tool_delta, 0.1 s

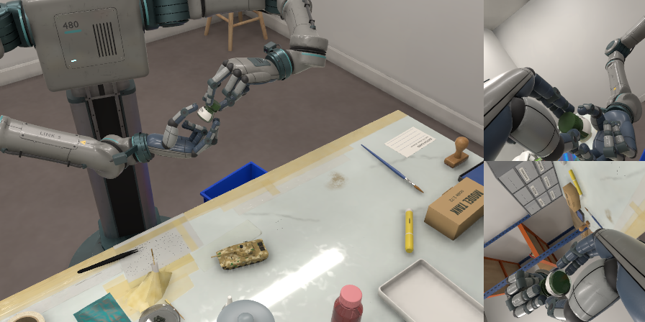R -82 580 856, 61 -74 26, 79 61 -12, 40, tips 15 20 122, 24 75 123, 7 74 123, -9 31 76, -18 32 68. L -58 548 867, -62 72 -29, 61 69 40, 22, tips 15 -28 122, 24 -64 123, 7 -66 123, -8 -29 64, -17 -31 57. Camera 1565, 0 63 78, 100 1 0

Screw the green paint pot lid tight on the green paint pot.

R500499501500500500501t500500500i500500500m500500500r500501502l500501501 L500500500500500500485t502490497i499504499m499506498r500500499l500500501
